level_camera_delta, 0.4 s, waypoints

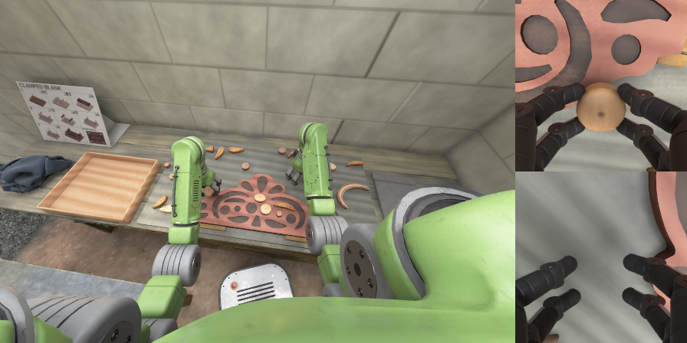R 181 654 413, -1 100 -1, -79 -1 -61, 42, tips 18 -29 146, 18 29 147, -18 29 147, -18 -29 147. L -204 639 337, -1 100 1, -100 -1 3, 28, tips 19 22 146, 18 -22 146, -18 -23 146, -18 23 146. Base. Camera 725, 0 83 56, 100 0 0

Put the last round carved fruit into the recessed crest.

R627500566502492499499t500500500i500500499m500500499r500500499 L624505460499513500485t500490497i500516494m500515495r500485495 B500500500
